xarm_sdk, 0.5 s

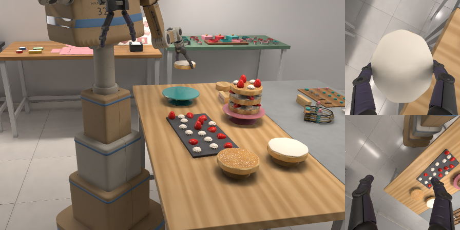R 365 -248 1301, 0 0 -100, 0 100 0, 126, tips 0 -74 146, 0 74 147. L -31 731 954, 9 38 -92, 98 -22 0, 124, tips 0 70 147, 0 -71 147. Base. Camera 1195 -1048 1522, -54 74 -40, 80 60 3
right.set_servo_cartesian([365.3, -248.1, 1300.7, -179.8, -0.1, 180.0])
right.set_gripper_position(850)
right.move_thumb(0.0, -74.4, 146.1)
right.move_index(0.0, 73.7, 146.7)
left.set_servo_cartesian([-30.6, 730.5, 954.4, -180.0, -22.8, 77.3])
left.set_gripper_position(836)
left.move_thumb(0.0, 70.1, 146.5)
left.move_index(0.0, -70.6, 147.2)
base.move(0.0, 0.0, 0.0)

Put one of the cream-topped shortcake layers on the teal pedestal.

right.set_servo_cartesian([365.4, -249.8, 1300.3, -179.9, -0.1, 180.0])
right.move_index(0.0, 73.6, 146.8)
left.set_servo_cartesian([-30.4, 729.2, 955.7, -179.9, -22.8, 77.3])
left.set_gripper_position(734)
left.move_thumb(0.0, 63.5, 148.6)
left.move_index(0.0, -60.6, 150.2)
base.move(35.3, -55.9, 0.1)
